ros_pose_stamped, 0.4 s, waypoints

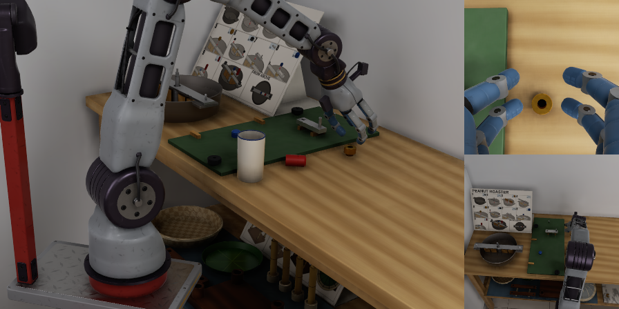R 716 -403 60, 39 -34 -86, -64 -77 1, 43, tips 18 -30 146, 18 30 146, -18 29 146, -18 -29 146. Camera -901 -531 656, 89 23 -38, 26 -97 2
pose: {position: {x: 0.7165, y: -0.4025, z: 0.0600}, orientation: {x: 0.906, y: -0.328, z: 0.250, w: 0.094}}
gripper: {position: 0.0431}
thumb: {thumb_x: 0.0183, thumb_y: -0.0295, thumb_z: 0.1465}
index: {index_x: 0.0184, index_y: 0.0296, index_z: 0.1463}
middle: {middle_x: -0.0184, middle_y: 0.0293, middle_z: 0.1461}
ring: {ring_x: -0.0184, ring_y: -0.0293, ring_z: 0.1464}

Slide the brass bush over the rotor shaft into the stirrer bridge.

pose: {position: {x: 0.7162, y: -0.4016, z: 0.0320}, orientation: {x: 0.907, y: -0.328, z: 0.246, w: 0.094}}
gripper: {position: 0.0404}
thumb: {thumb_x: 0.0183, thumb_y: -0.0285, thumb_z: 0.1465}
index: {index_x: 0.0184, index_y: 0.0276, index_z: 0.1463}
middle: {middle_x: -0.0184, middle_y: 0.0273, middle_z: 0.1461}
ring: {ring_x: -0.0184, ring_y: -0.0284, ring_z: 0.1464}
